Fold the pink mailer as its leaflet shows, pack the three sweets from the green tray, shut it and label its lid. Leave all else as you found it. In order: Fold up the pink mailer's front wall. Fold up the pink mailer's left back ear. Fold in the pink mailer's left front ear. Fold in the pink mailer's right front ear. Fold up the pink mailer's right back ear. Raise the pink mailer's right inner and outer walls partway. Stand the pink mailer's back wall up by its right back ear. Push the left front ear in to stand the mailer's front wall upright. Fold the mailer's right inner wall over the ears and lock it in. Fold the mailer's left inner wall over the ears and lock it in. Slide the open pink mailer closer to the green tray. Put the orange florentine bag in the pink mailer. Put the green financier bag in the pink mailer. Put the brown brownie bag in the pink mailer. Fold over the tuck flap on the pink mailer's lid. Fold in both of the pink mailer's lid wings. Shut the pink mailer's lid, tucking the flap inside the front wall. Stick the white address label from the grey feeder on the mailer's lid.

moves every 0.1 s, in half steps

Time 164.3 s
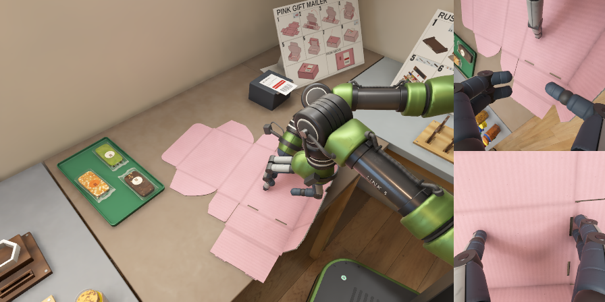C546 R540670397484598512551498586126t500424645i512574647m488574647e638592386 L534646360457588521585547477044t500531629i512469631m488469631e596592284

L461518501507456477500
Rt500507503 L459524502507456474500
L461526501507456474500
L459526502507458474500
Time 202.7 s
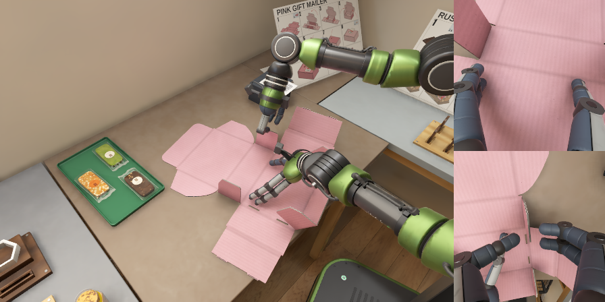C546 R534653421507599511551487585025t500479628i512521630m488521630e618586397 L530670385439576523541505591126t500575646i512426647m488427646e593592286

Rt500509496i500493498m500493498 Lm500507503
Rt500502500i500498500m500498500
Rt500497502i500502501m500501501
hold
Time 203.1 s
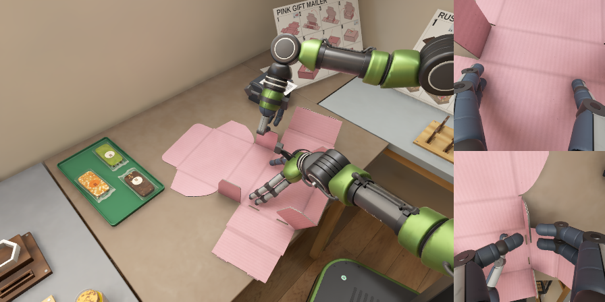C546 R534653421507599512551486585016t500484627i512517629m488517629e619586396 L530670385439576523541505591126t500575645i512426647m488426647e593592286

hold
R500500500 Lm500507503
Rm500501500
hold
R500500500
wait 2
R501528502t500505500i500495500m500495500
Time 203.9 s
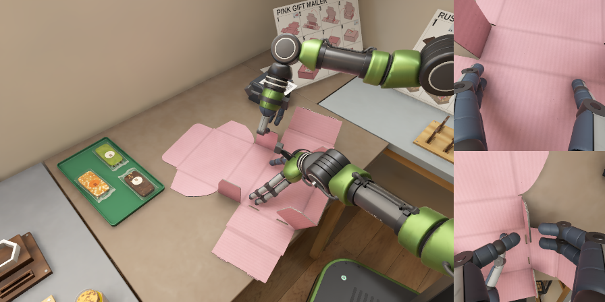C546 R535653420507599512551486585024t500479629i512520630m488520630e619586396 L530670385439576523541505591126t500575645i512426647m488426647e593592286

R499552503
R499562503t500505500i500495500m500495500 Lt500498502m500506502
R498548501t500505500i500495500m500495500
R500528500t500505500i500495500m500495500
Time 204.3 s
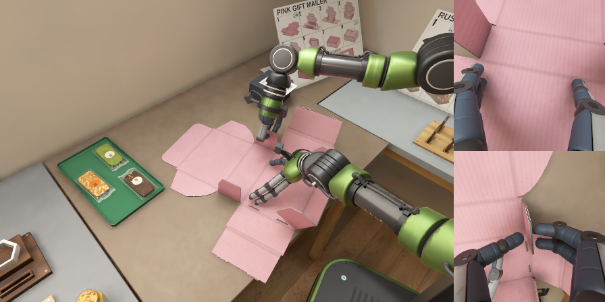C546 R535661421507599512551486585013t500485629i512515631m488514630e617586397 L530670385439576523541505591126t500575646i512426647m488427647e593592286

R500514500t500505500i500495500m500495500
Rt500505500i500495500m500495500
Rt500505500i500495500m500495500
Rt500505500i500495500m500495500 Lt500498500
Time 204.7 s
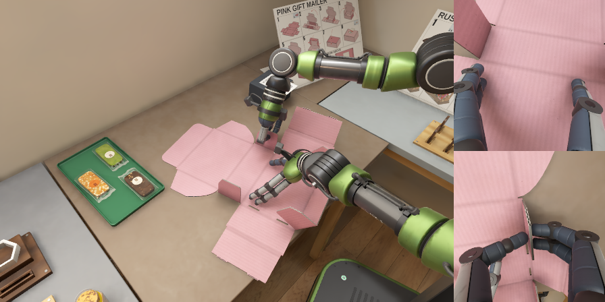C546 R535663421507599512551486585003t500490629i512510631m488509631e617586397 L530670385439575523541505591126t500575646i512426647m488427647e593592286

R500500500t500500499i500498500m500499500 Lm500505502
R505498497t500502498i500499499m500498499
R514494491t500505496i500497497m500497497
R524490485501500502500t500507495i500496496m500495496 Lm500505501
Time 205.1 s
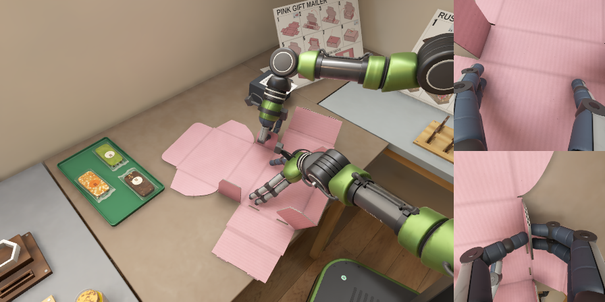C546 R535662420507599512551486585000t500491629i512508631m488508631e618586397 L530670385439576523541505591126t500575645i512426647m488426647e593592286

R532488480503500505500i500496497
R534492479507500512500t500506496i500496498m500495497
R532494480512500519500t500506497i500496499
R530498481514500522500
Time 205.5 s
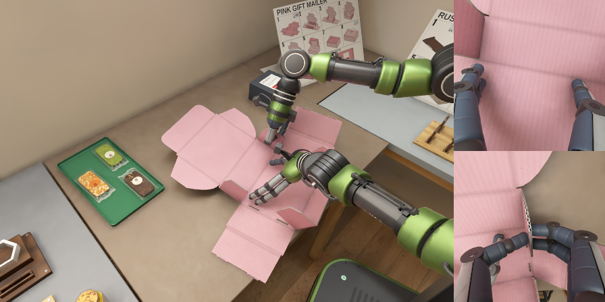C546 R539661418503599515551486585000t500492628i512508629m488508630e627589393 L530670385439576523541505591126t500575645i512426647m488426646e593592286

R529500482516500525500 Lm500506503
R529504482516500525500
R527506483516500525500
R527508483516500525500
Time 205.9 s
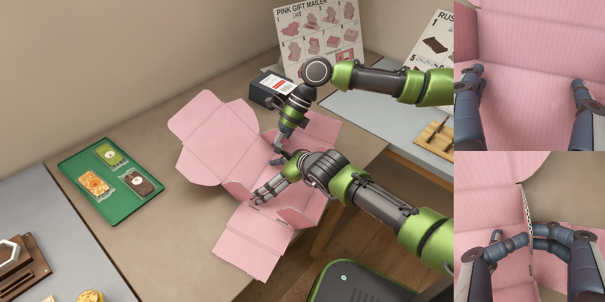C546 R543661416488596524554486583000t500492629i512508630m488508631e639592387 L530670385439576523541505591126t500575645i512426647m488426647e593592286

R527510483516500525500
R532516480516500525500
R535522478514500522500
R535528478510500515500
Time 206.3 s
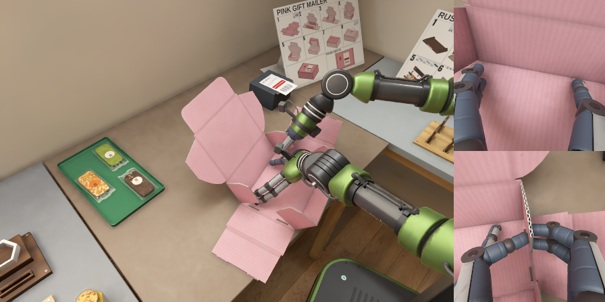C546 R547662413474591532556487582000t500492629i512508630m488508631e651592383 L530670385439576523541505591126t500575645i512426647m488426647e593592286

R532530480
R527532483 Lm500505502
R522532486
R520536487
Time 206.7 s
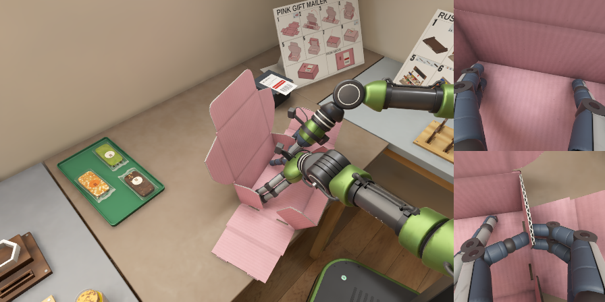C546 R551665411470589533556488582000t500493628i512508630m488509631e657592381 L530670385438575523541505591126t500575645i512426647m488427647e593592286

R514534489m500493495
R506526491
hold
Rt500503498
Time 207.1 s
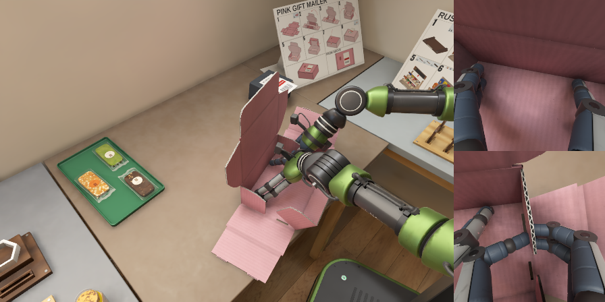C546 R553669410470589534556488582000t500494628i512508630m488509631e658592381 L530670385439575523541505591126t500575645i512426647m488426647e593592286

hold
R500506500
hold
L508498490t500491500i500509500m500509500
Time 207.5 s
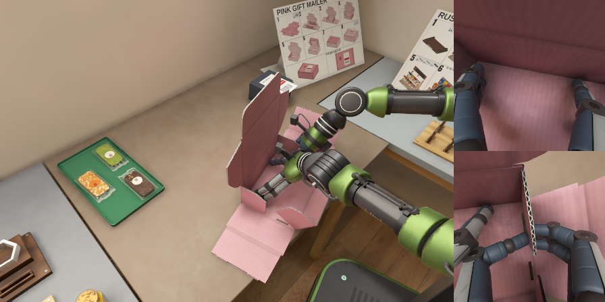C546 R553669410471589534556487582000t500493628i512508630m488508631e658592381 L530670385439576523541505591126t500575645i512426647m488426647e593592286

L520458483t500488500i500512500m500512500
L533414477t500487500m500512500
L541376474499500498500t500493500i500505500
L537374469504496491500t500490501i500507501m500508501
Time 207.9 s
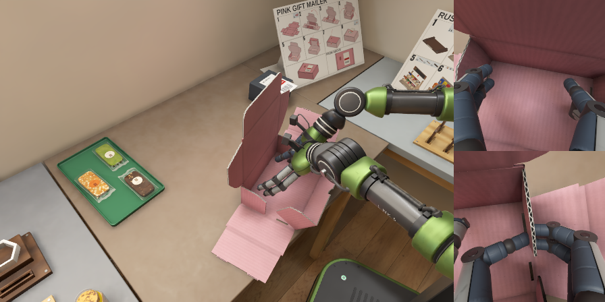C546 R553670410471589534556487582000t500493627i512508630m488508631e658592381 L535657382440577522541505591106t500562646i512438647m488439647e596592279

Rt500503500m500493495 L527396468508492479500t500497500i500502500m500502500
L516428469513488468500i500503499m500502499
L508456471518486460500t500495500i500503500m500504500
L504474473518484458500t500483501i500511501m500513501
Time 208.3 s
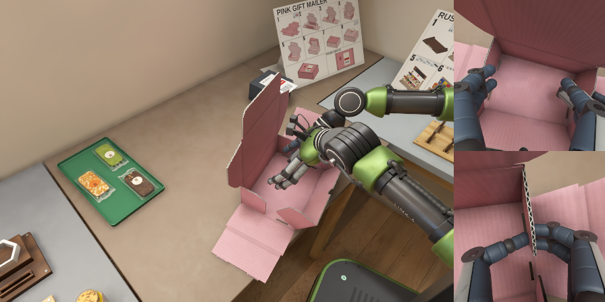C546 R553669410471589534556487582000t500493628i512508630m488508630e658592381 L538645377453584525535492593095t500556646i512443647m488444647e601591273

L503484475517484456500t500502500i500500499m500499500
L500488474517484456500t500507499
L500490474517484456500m500493499
L498490475517482456500i500497500
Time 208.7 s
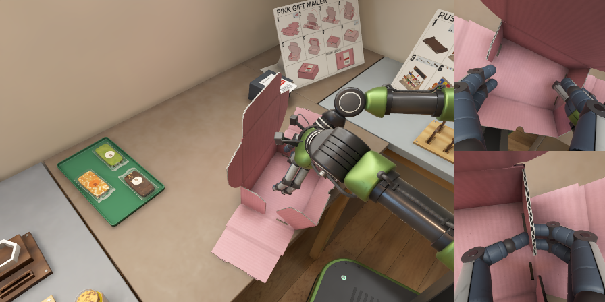C546 R553669410471589534556487582000t500493628i512508630m488508630e658592381 L538644373472591530522475594099t500558646i512443646m488443647e604590273

L498490475517482456500
L498490475517484456500
L500490474518484458500
L500492474518484458500
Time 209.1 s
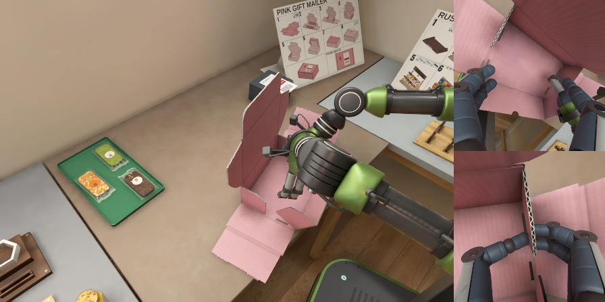C546 R553669410471589534556487582000t500493628i512508630m488508630e658592381 L538642369492592538505463593100t500559645i512442647m488442647e607590276

L500492474517484456500
L500492474517484456500
L501492476515484457500
L501496476515484457500
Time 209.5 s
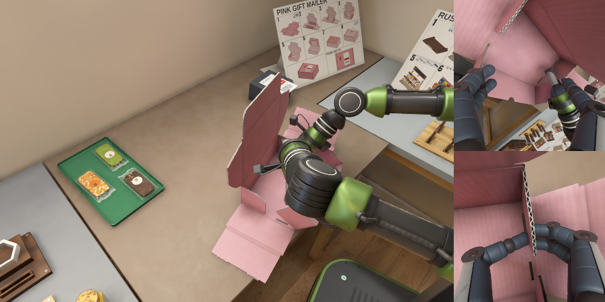C546 R553670410471589534556487582000t500493628i512508630m488508630e658592381 L539641365510588547487455588100t500559645i512442647m488442647e609590279

L502498477515484457500
Rt500503500m500492494 L502500477517484456500
L504502476517484456500
L505504478517484456500
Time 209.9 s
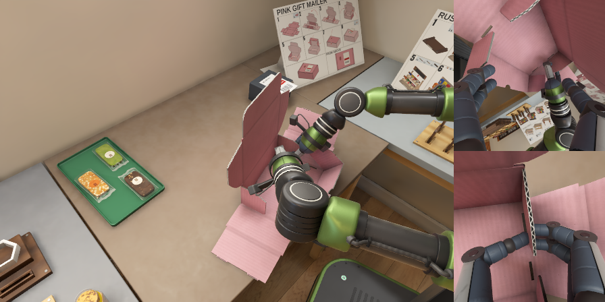C546 R553670410471589534556487582000t500493629i512508630m488508630e658592381 L539641362526578556468452582100t500559645i512442647m488442647e609591282

L503506479517484456500
L504510481517484456500
L505512482517484456500
L508514483518482458500
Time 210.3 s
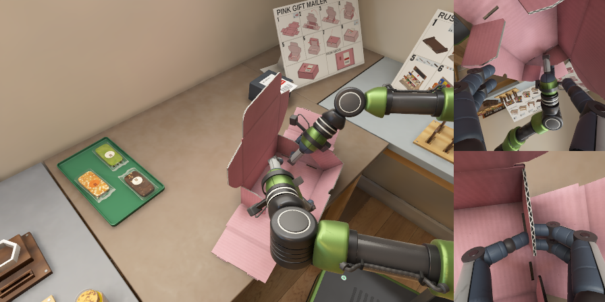C546 R553670410471589534556487582000t500493629i512508630m488508630e658592381 L540642359538564567449455573100t500559645i512442647m488442647e608591285

L508516483518482458500
L510516482517484456500
L508518483515484457500
L509518485515484457500
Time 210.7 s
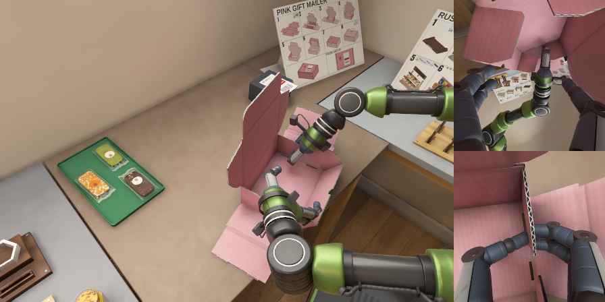C546 R553670410471589534556487582000t500493629i512508630m488508630e658592381 L542644357544549575434461564100t500559645i512442647m488442647e607591286

L509518485517484456500
L509518485517484456500
L509518485517484456500
L509516487514486465500
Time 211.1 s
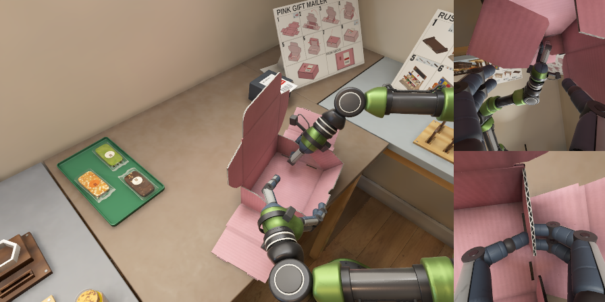C546 R553670410471589534556487582000t500493629i512508630m488508630e658592381 L543647355547528584419475553100t500559645i512442647m488442647e605591288

L507510493509492477500
hold
L502500499
hold
hold
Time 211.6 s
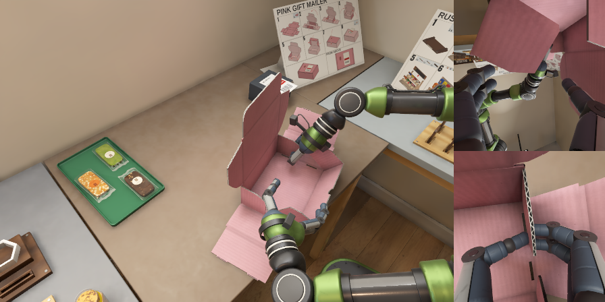C546 R553670410471589534556487582000t500493629i512508630m488508630e658592381 L544648354546522586416479551100t500559645i512442647m488442647e604592288

L495510503
L488518507
L479518516
L474510519
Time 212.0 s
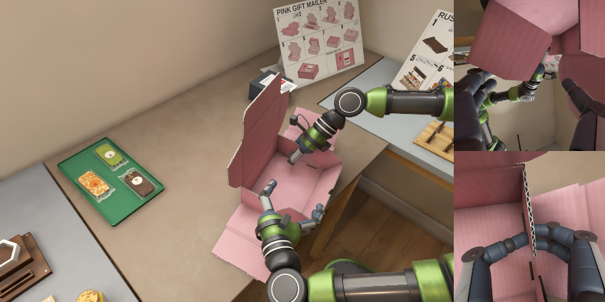C546 R553670410471589534556487582000t500493629i512508630m488508630e658592381 L541650355546522586416479551100t500559645i512442647m488442647e601592288

L471500521
L468496520
L466500521497498495500
L463506524493498488500i500502500
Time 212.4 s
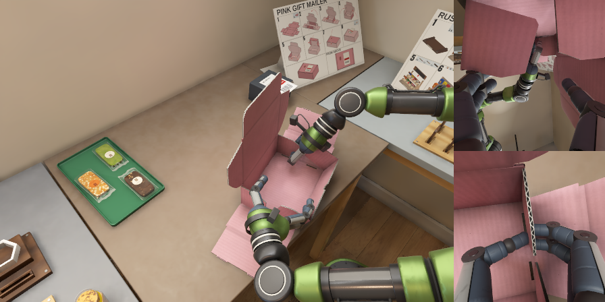C546 R553670410471589534556487582000t500492629i512508630m488508630e658592381 L536649359547522586416481551101t500559645i512440647m488442647e596592289

L465514522489500483500
L466518521488500481500
L475524516485500476500i500502500
L486526511482500471500
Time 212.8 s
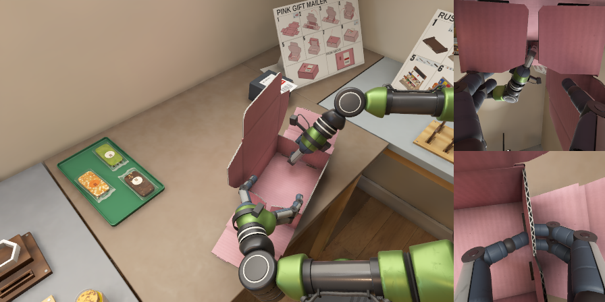C546 R553670410471589534556487582000t500492629i512508630m488508630e658592381 L531652362550522584414496552100t500559645i512442646m488442647e589592290

L497530507481500470500
L503530505484500475500
L505524504489500483500
Li500502501
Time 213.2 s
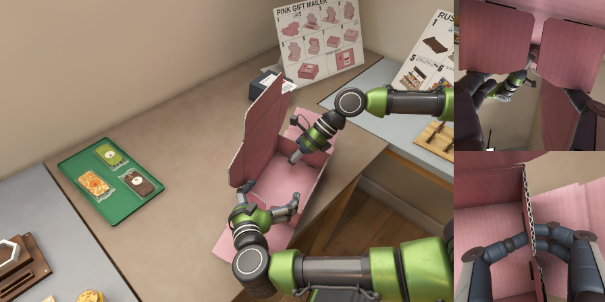C546 R553670410471589534556487582000t500492629i512508630m488508630e657592381 L530654363552522582415510551098t500557646i512442646m488442647e586592291

hold
L506518501496500493500
Lt500503500
Lt500504500
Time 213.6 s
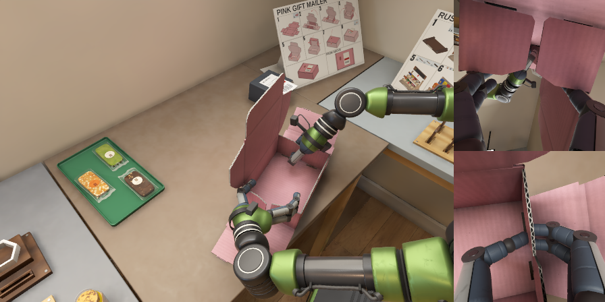C546 R553670410471589534556487582000t500492629i512508630m488507630e657592381 L530654363552523582415509551098t500557646i512441646m488442647e586592291

hold
Lt500505499
hold
hold
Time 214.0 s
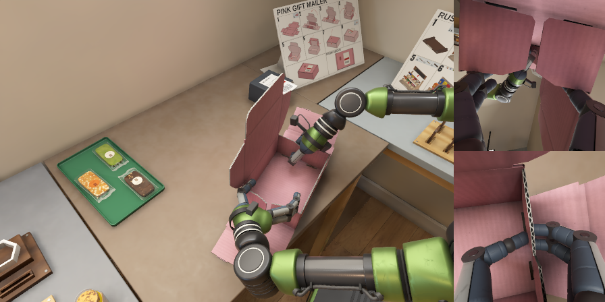C546 R553670410471589534556487582000t500492629i512508630m488507630e657592381 L530654363552523582415509551099t500558646i512442647m488442647e586592291

Rt500502499i500498499m500497498 L504518500t500505499
Rt500500501i500499500m500499500
Rt500498500i500502500m500501500
Rt500497500i500503500m500503500 Lt500505499
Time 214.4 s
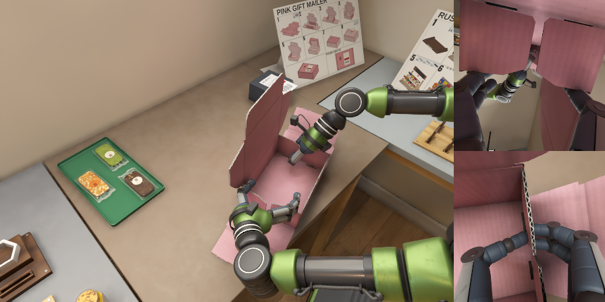C546 R553670410471589534556487582000t500491630i512508631m488508631e657592381 L531654363552523582415509551099t500558646i512442647m488442647e586592291

Rt500496499i500504499m500504499
Rt500491500i500508500m500508500
Rt500484500i500515500m500517500 Li500503501
Rt500481500i500518500m500522500
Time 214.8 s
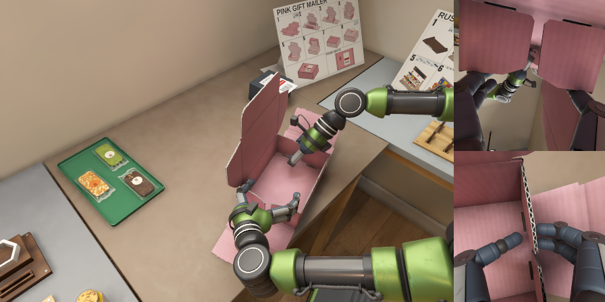C546 R553670410471590534556487582017t500482630i512516630m488516630e657592381 L530654363552523582415509551102t500561645i512442647m488442647e586592291

Rm500521500
Ri500509500m500517499 Lt500502499
Rm500511499 Lt500501499i500502500
Lt500501500
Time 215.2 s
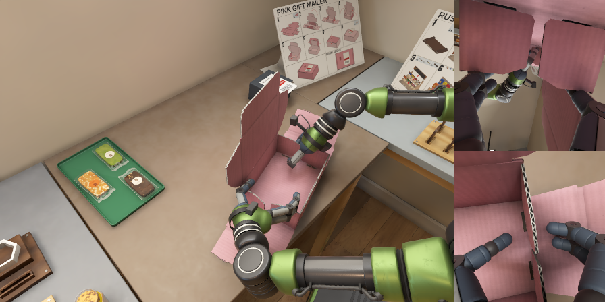C546 R553670410471590534556487582049t500468629i512530630m488538629e657592381 L530654363552523582415509551101t500561645i512442647m488442647e586592291

Rm500502500 Lt500501500
Rm500499501
Rm500497501 Lt500501500
Rm500496501
Rm500495501 Lt500500501
Rm500495501
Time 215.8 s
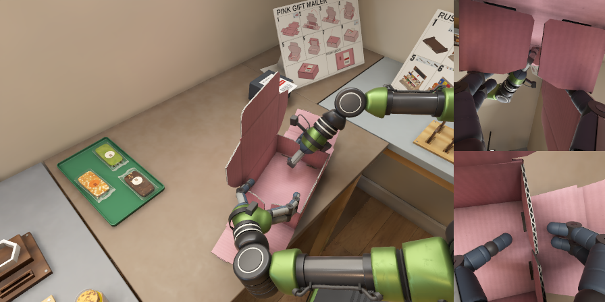C546 R553670410471590534556487582049t500468629i512531630m488536630e657592381 L530654363552523582415509551101t500560645i512442647m488442647e586592291

Li500501500
hold
Lt500501500
Rm500499500
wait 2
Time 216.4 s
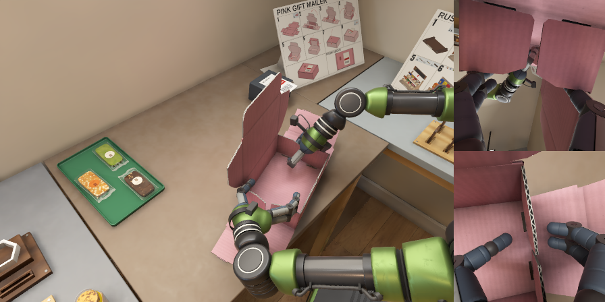C546 R553670410471590534556487582047t500468629i512531630m488532631e657592381 L530654363552523582414509551100t500559646i512442646m488442647e586592291

Lt500501499
hold
R502478499 Lt500502499
R508434495
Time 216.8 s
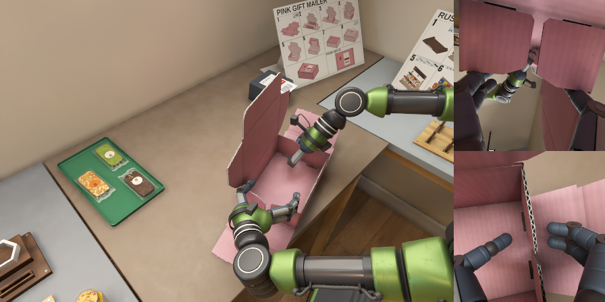C546 R553668410471590534556487582047t500468629i512531630m488532631e658592381 L530654363552523582415509551099t500558645i512442646m488442647e586592291

R517398501496498500500m500499500
R530380517489496502500 Li500501501
R543392546478492502500 Lt500503500
R556414578469488503500
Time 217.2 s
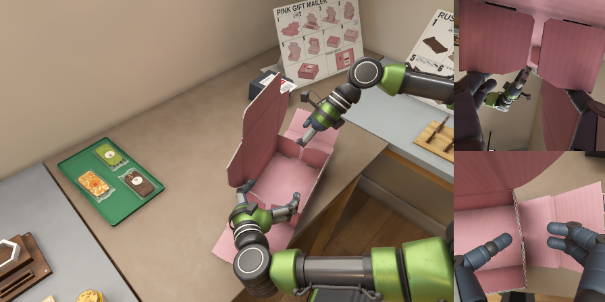C546 R558651413469591527554494584046t500468629i512531630m488531631e663591378 L530654363552523582415509551100t500559645i512441647m488442647e586592291

R565442603465486505500
R568466618468486509500
R567488624471488511500 Li500502500
R565506625474490512500
